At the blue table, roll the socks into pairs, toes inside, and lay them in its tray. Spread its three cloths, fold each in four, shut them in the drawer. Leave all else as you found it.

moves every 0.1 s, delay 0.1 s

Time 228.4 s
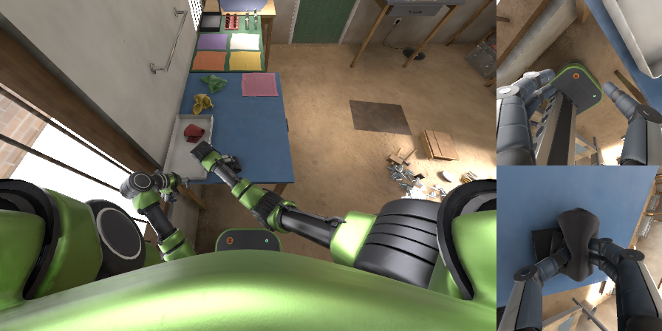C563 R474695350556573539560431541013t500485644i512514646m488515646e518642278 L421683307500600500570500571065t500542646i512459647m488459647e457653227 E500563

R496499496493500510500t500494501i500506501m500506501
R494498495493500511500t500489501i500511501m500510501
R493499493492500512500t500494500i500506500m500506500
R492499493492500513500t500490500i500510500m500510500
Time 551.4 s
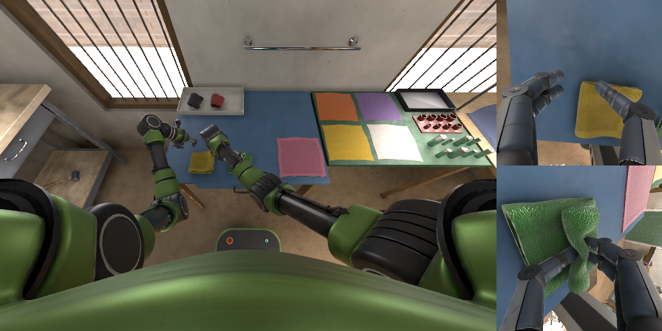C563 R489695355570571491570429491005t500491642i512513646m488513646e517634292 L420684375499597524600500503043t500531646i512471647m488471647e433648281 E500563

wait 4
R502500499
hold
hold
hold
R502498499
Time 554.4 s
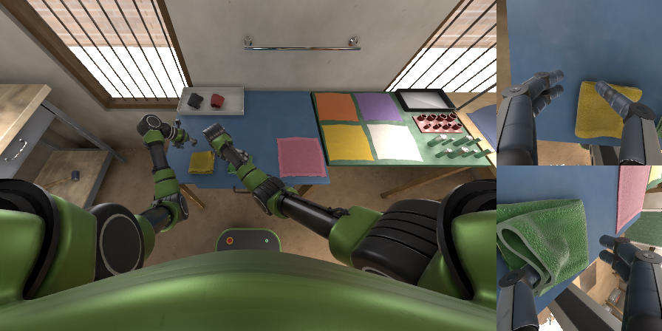C563 R493692354570571491570429490055t500463646i512536647m488536647e520636290 L420684375499597524600500503043t500531646i512471647m488471647e433648281 E500563

R502499499501500505500
R503499499501500509500t500498500i500502500m500502500
R504500499502500513500
R504501499502500516500t500498500i500502500m500502500
R503502499502500518500
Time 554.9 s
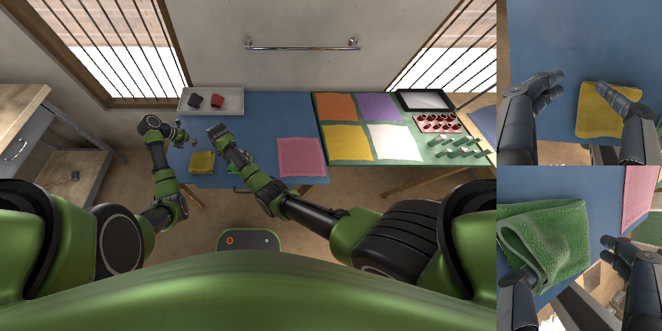C563 R493692354564577492576436490058t500462646i512537647m488537647e524639288 L421684375500597524600500503043t500531646i512471647m488471647e433648281 E500563

R502502499502500519500
R500502499503500518500
R499503499503500517500
R497503499502500516500
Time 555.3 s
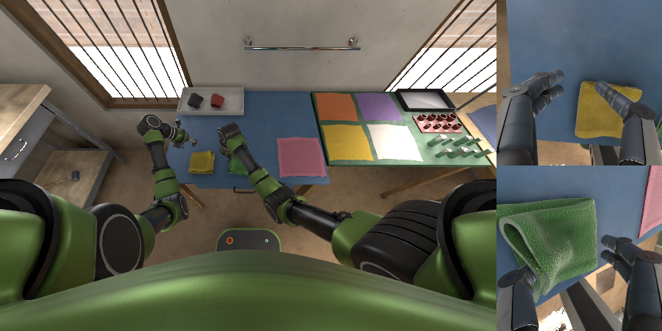C563 R493693354546589494588454488059t500461646i512538647m488538647e531644284 L420684375500597524600500503043t500531646i512471647m488471647e433648281 E500563

R497503500501500514500
R498502500501500509500
hold
hold
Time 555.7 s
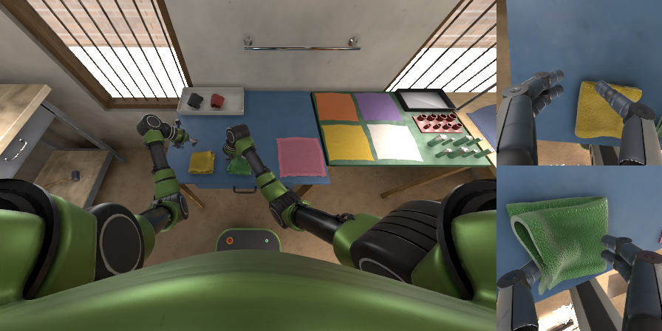C564 R489692351530595496595470488059t500461646i512538647m488538647e533644278 L418682371499597524600500503043t500531646i512471647m488471647e431646277 E500563

hold
R498499500500500499500
R494499500500500498500
R491498500500500497500
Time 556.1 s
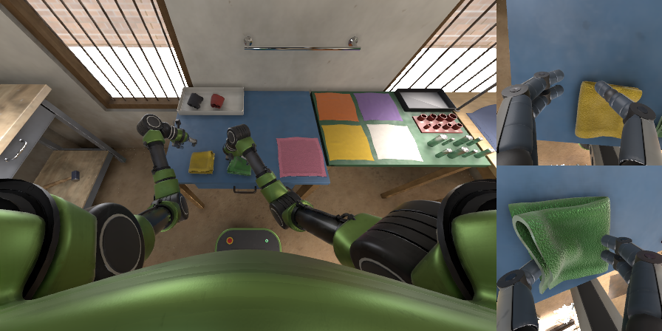C563 R491695355530595496595470487059t500461646i512538647m488538647e535646280 L420684375499597524600500503043t500531646i512471647m488471647e433648281 E500563

R490498500500500497500
R488497501499500496500
R487497501499500496500
R487497501
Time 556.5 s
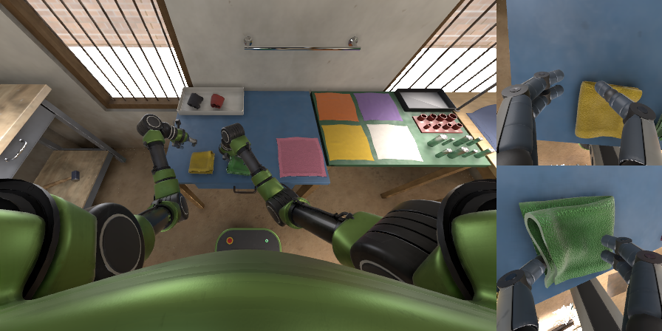C563 R487694355534594496593466487059t500461646i512538647m488538647e532645283 L420684375499597524600500503043t500531646i512471647m488471647e433648281 E500563

R486497501500500498500
R485497501500500500500
R485496501501500501500t500501500i500499500m500499500
R487495501501500503500
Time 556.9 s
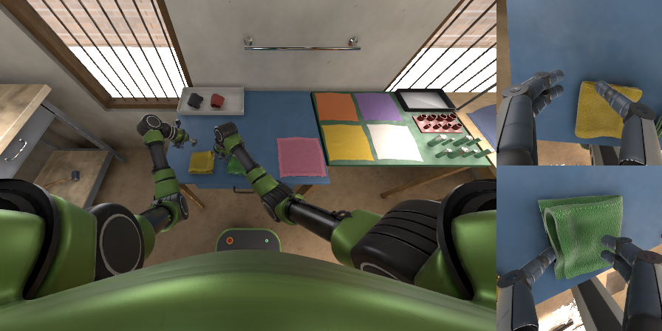C563 R482693356536593495592464488059t500461646i512538647m488538647e528642285 L420684375499597524600500503043t500531646i512471647m488471647e433648281 E500563

R490495500501499504500
R494494500500499505500
R497493500500498506500t500501500i500499500m500499500
R499492500501498506500
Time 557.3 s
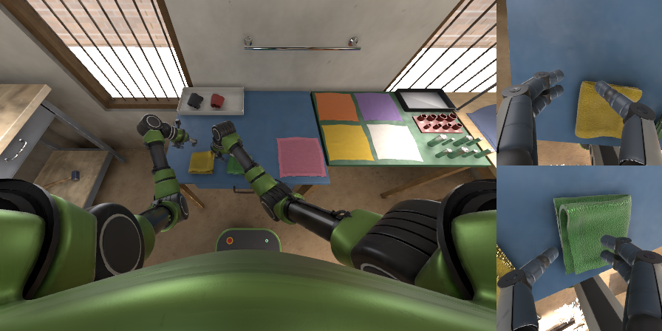C563 R478692356532595496594468488058t500462646i512537647m488537647e527641286 L420684375499597524600500503043t500531646i512471647m488471647e433648281 E500563

R499491500501498506500
R500491500501498505500
R500491500500498505500
R501492500500498505500
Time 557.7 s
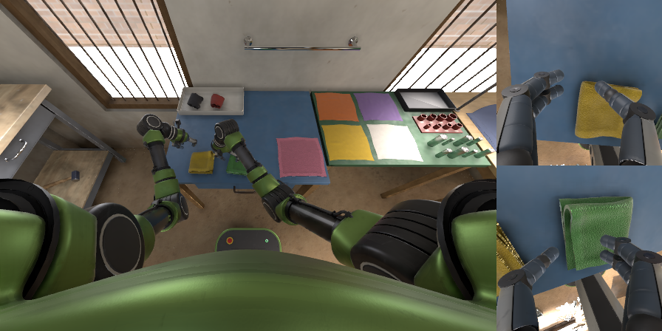C563 R477689357525597498596475490057t500463646i512537647m488536647e529642285 L420684375499597524600500503043t500531646i512471647m488471647e433648281 E500563

R501492500500498504500
R501495499500499503500
hold
hold
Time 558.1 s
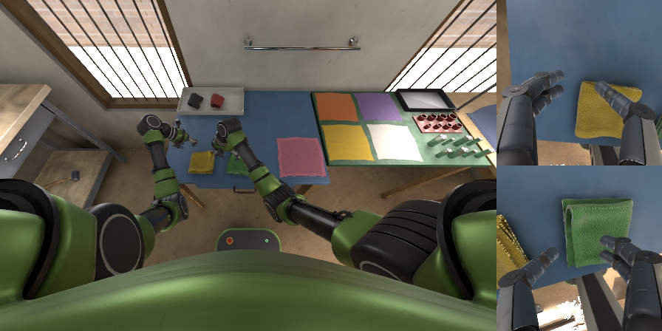C563 R477687357521598498597479492057t500463646i512537647m488536647e530643285 L420684375499597524600500503043t500531646i512471647m488471647e433648281 E500563

R501499499
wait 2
R501495499e500496501 L501495499e500496501
R501489499e500489501 L501489499e500489501
R501481499e499481501 L501480499e500481501
R501473499e499476501 L501473499e500476502
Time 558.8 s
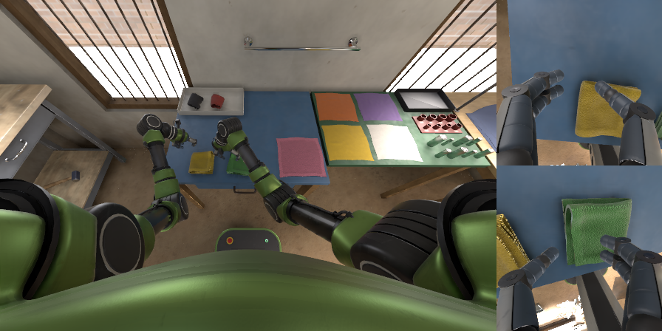C562 R475679360521598498598479493057t500463646i512537647m488536647e528635288 L418676377499597524600500503043t500531646i512471647m488471647e431640284 E500563

R501468499e499474502 L501468499e499474502
R500470499e499474502 L501469499e499474502
R500472500e499474501 L500472500e499474502
R501474499e499474501 L500474500e500474501
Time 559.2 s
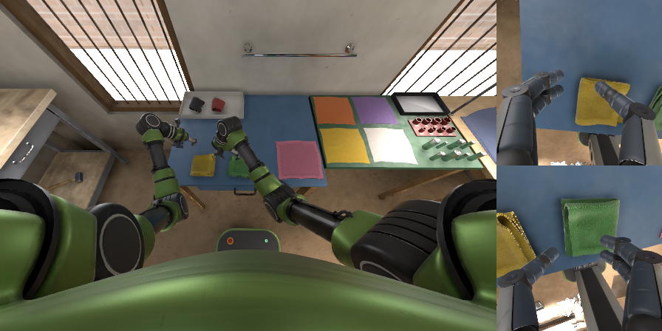C563 R479686355521598498598479492057t500463646i512537647m488536647e532643284 L422683373499597524600500503043t500531646i512471647m488471647e435648279 E500563

R501474499e500474501 L500474499e500474501
R501474499e500474501 L501473499e500474501
R501475499e500474501 L501474499e500474501
R501475499e500474501 L501474499e500474501
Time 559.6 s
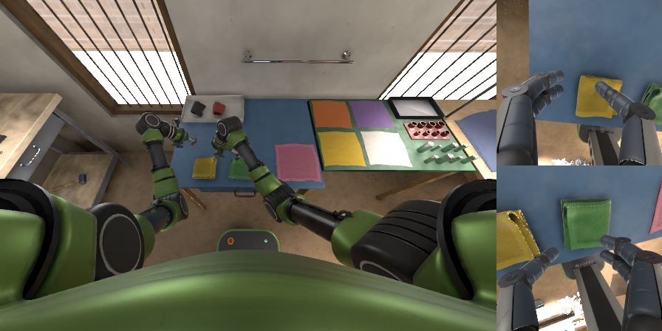C563 R474683357521598498598479493057t500463646i512537647m488536647e528640286 L417680374499597524600500504043t500531646i512471647m488471647e430645281 E500563

R501474499e500474501 L501474499e500474501
R501474499e500474501 L501474499e500474501
R501478499e500474500 L501478499e500474500
R501485499e500479500 L501485499e500479500
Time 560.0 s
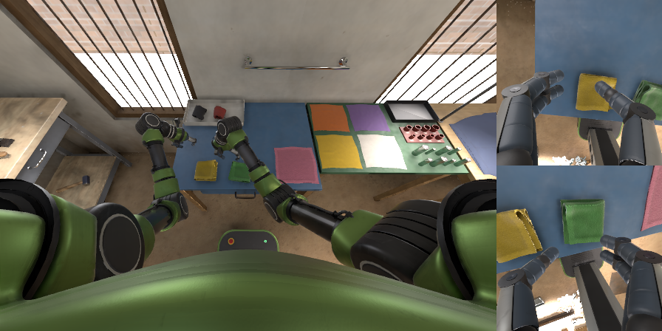C563 R475682356521598498598479493057t500463646i512537647m488536647e529640285 L418680373499597524600500504043t500531646i512471647m488471647e431645280 E500563

hold
hold
hold
hold
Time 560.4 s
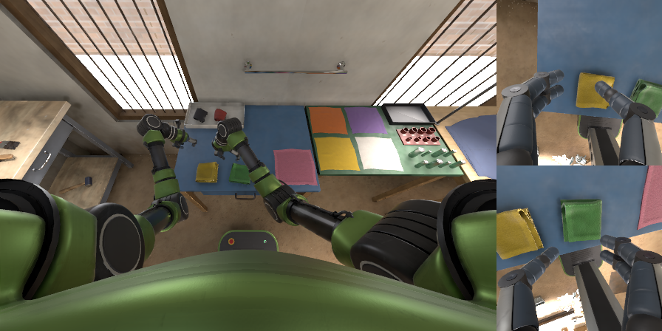C563 R476687357521598499598479494057t500463646i512537647m488536647e530643287 L418685374499597524600500505043t500531646i512471647m488471647e433648281 E500563

hold
B501499500
B504492500
B508482500
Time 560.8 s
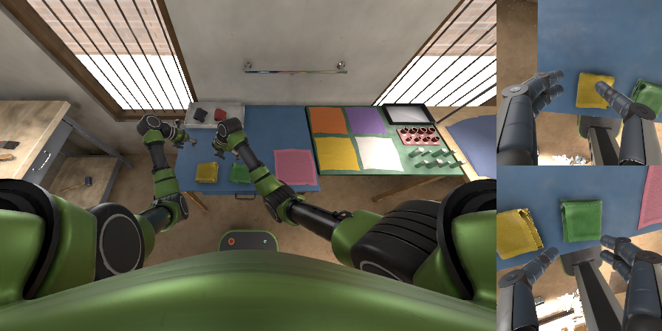C562 R477684360521598498598479494057t500463646i512537647m488536647e532640289 L420681376499597524600500504043t500531646i512471647m488471647e434645283 E500563

B513471501
B518462500
B521453500
B524447500
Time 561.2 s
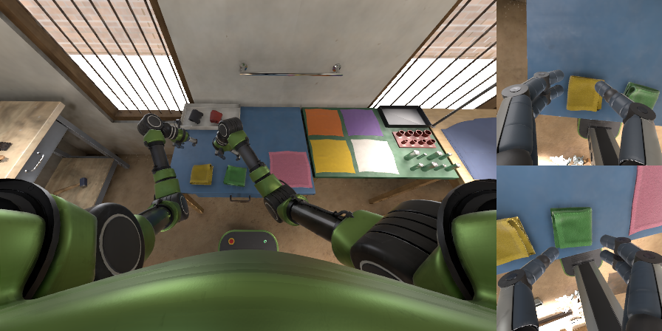C563 R482687357521598498597479492057t500463646i512536647m488536647e536644285 L425685375500597524600500503043t500531646i512471647m488471647e438648281 E500563

B526444501
B527442501
B527441501
B527441500
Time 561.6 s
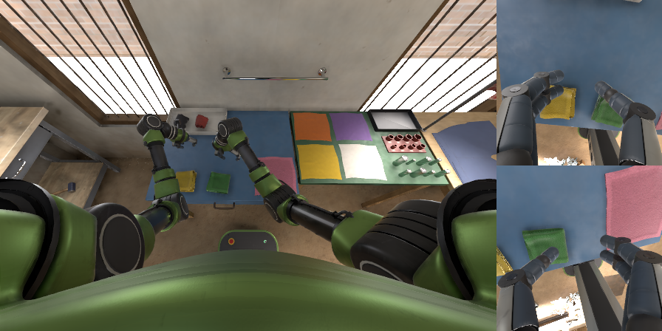C563 R479683357520598498598479492057t500463646i512536647m488536647e532638286 L422680375499597524600500503043t500531646i512471647m488471647e434643281 E500563

B525444500
B523448500
B521455500
B517463500
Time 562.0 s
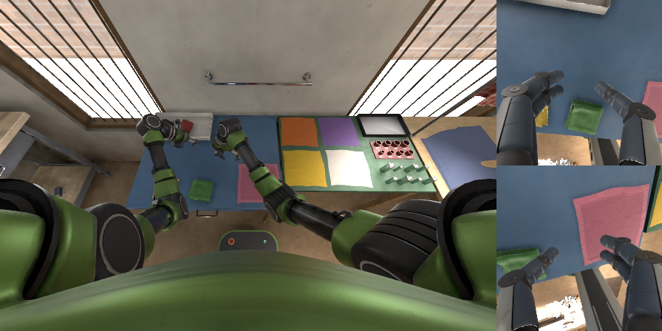C564 R479688352520598498598480494057t500463646i512536647m488536647e533644281 L422685368499597524600500505043t500531646i512471647m488471647e435649275 E500563

B513472500
B508481500
B504492500
hold
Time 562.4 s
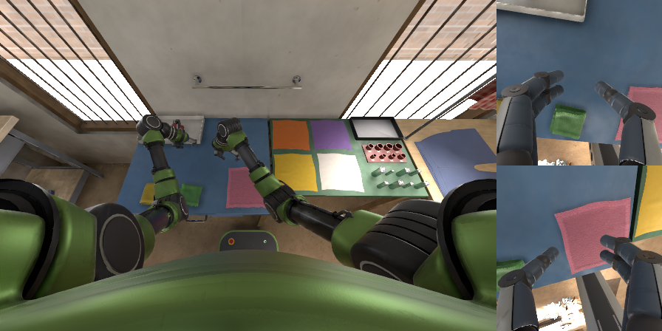C563 R479687357520598498598480492057t500463646i512536647m488536647e531643285 L422684375499597524600500503043t500531646i512471647m488471647e434648281 E500563

hold
hold
hold
hold
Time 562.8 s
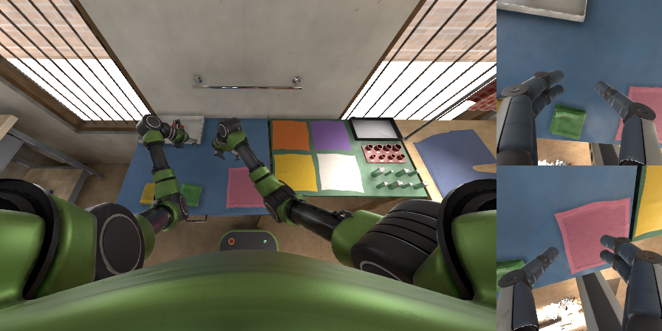C563 R476686355521598498598479493057t500463646i512536647m488536647e530642284 L419684373500597524600500503043t500531646i512471647m488471647e432647279 E500563

hold
hold
hold
hold
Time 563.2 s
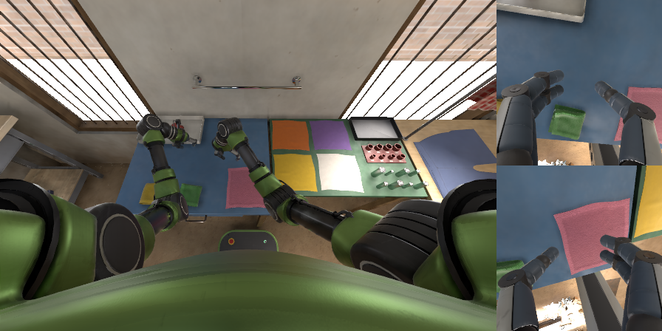C563 R476686355520598498598479493057t500463646i512536647m488536647e529642283 L419684373499597524600500503043t500531646i512471647m488471647e431647279 E500563

hold
hold
hold
R508504503500496498500t500501500i500499500m500499500 L506504501500503501500
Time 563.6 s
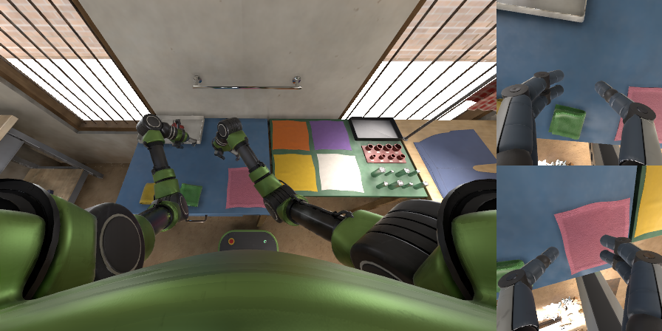C563 R476686355521598498598479493057t500463646i512536647m488536647e529642284 L419684373499597524600500503043t500531646i512471647m488471647e432647279 E500563

R515508507501492497500 L510509502499507502500
R521512510501489495500 L515513504499510503500
R523513511501487495500t500501499i500499499m500499499 L517515504499512504500
R525515512500486495500t500501500 L519517504499513504500
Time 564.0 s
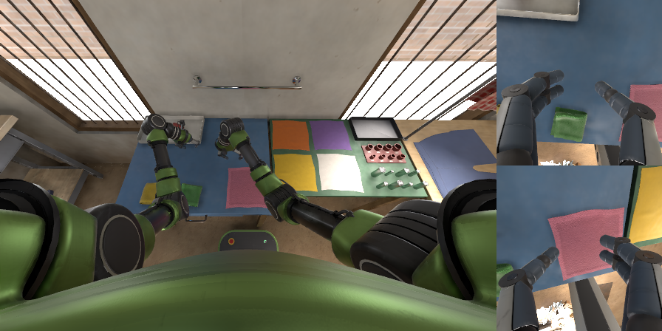C563 R481690358525597501597475501056t500463646i512536647m488536647e530642285 L422687374499597523600502495043t500531646i512471647m488471647e432647281 E500563

R526516512500484495500t500501500i500499500m500499500 L521518503498514504500
R528517512500483495500 L523518503498514503500
R528518511500482495500 L524519502498515503500
R528518510499481496500i500499500m500499500 L525519501498516503500
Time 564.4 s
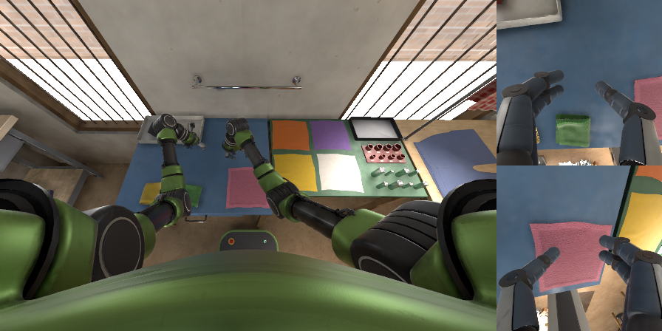C563 R490695363530595506593470520053t500464646i512535647m488535647e531642287 L429694375498598521597506478043t500531646i512471647m488471647e434646283 E500563

R528519509498481497500t500501500 L526520500498517503500t500501500i500499500m500499500
R528519508497480498500i500499500 L528521499498518503500
R528519507497480498500 L528521497498519503500
R527520505496479499500i500499500m500499500 L529521496497519503500
